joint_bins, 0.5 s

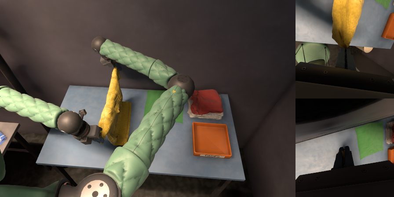R joints 87 44 -87 92 69 -104 60, 872 -329 233, 6 -38 -92, -25 -90 35, 4. L joints 87 12 -91 133 71 -74 -70, 401 -212 235, 6 -39 -92, -25 -90 36, 3. Torso joints 681. Base. Camera -86 -366 1097, 63 -9 -77, -15 -99 -1

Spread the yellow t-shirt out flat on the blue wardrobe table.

122 104 116 115 113 123 140 14 109 162 117 140 108 152 109 14 130 128 128 128
